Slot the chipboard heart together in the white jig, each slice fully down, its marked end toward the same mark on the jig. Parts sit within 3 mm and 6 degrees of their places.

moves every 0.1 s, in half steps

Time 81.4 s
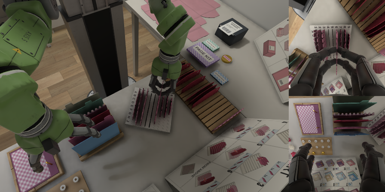C559 R456606276500600500583500556126t518426647i518574647m482574647r482426647e436558349 L519630333498599490598500478000t518506645i518494645m482495646r482506645e513578416

L477558506
L494554503
L499540501
L500522503
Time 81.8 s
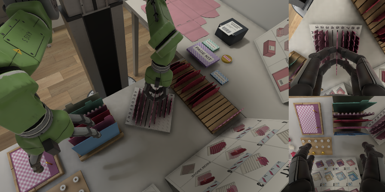C559 R456606276500600500583500556126t518426647i518574647m482574647r482426647e436558349 L516641334497600491598501480000t518506645i518494645m482495646r482506645e513580417

L500508503
L500504503
hold
hold
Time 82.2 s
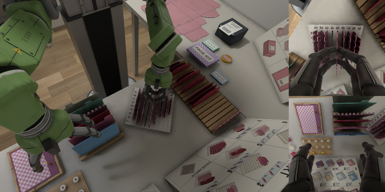C559 R456606276500600500583500556126t518426647i518574647m482574647r482426647e436558349 L516642334497599490598501479000t518506645i518494645m482495646r482506645e513581417

hold
L500500503
L500504503
L501506504500500503500
L501504504
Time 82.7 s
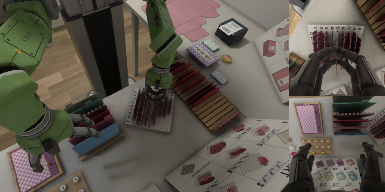C559 R456606276500600500583500556126t518426647i518574647m482574647r482426647e436558349 L517643334496599490598502479000t518506645i518494645m482495646r482506645e513581417

L500504503
L500506503
L500506503
L500506503
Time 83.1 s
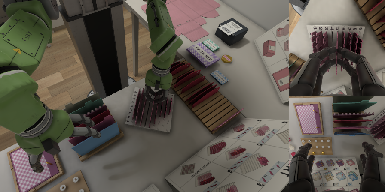C559 R456606276500600500583500556126t518426647i518574647m482574647r482426647e436558349 L517645334496599490598502479000t518506645i518494645m482495646r482506645e513581417

L500508503
L500508503
L500506503
hold
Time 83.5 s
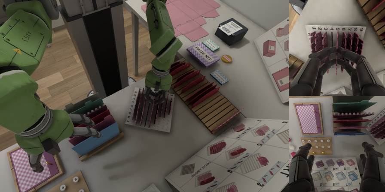C559 R456606276500600500583500556126t518426647i518574647m482574647r482426647e436558349 L517646334496599490598502479000t518506645i518494645m482495646r482506645e513581417

hold
L499498501t501477486i499534476m499534476r499466477
Lt500492496i500513494m500513494r500487494
L501496501t500501500i500500501m500500501r500500501
Li500499500m500499500r500501500
